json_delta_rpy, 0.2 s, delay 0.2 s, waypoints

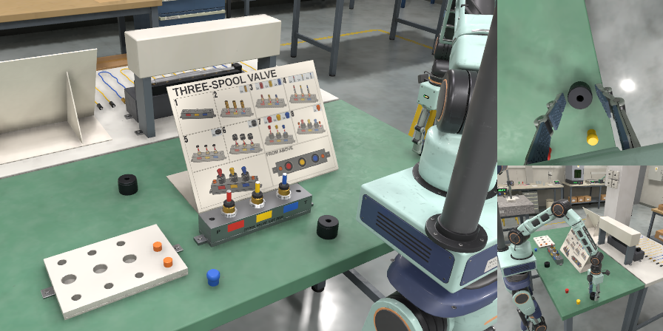R 387 -383 35, 1 0 -100, -1 -100 0, 64. Base. Camera -436 733 695, 73 -46 -50, -52 -85 2

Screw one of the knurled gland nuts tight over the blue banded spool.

{"arm": {"rotation": {"roll": 0.1, "pitch": 0.1, "yaw": -0.1}, "grip": 0.18}, "base": {"forward": -0.4, "left": -0.1, "turn_left": 0.0}}
